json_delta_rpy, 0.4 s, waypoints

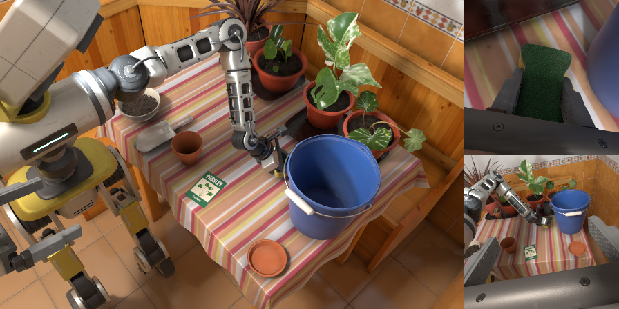R 343 -66 537, -5 96 -27, 100 6 6, 110. L 302 574 43, 39 60 -70, 82 -57 -4, 44. Camera 753 -64 1077, -46 40 -79, 65 76 1

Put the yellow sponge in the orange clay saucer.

{"left": {"position": {"x": -24.7, "y": -65.7, "z": 16.4}, "rotation": {"roll": -7.6, "pitch": 10.4, "yaw": -10.5}, "grip": 0.38}}
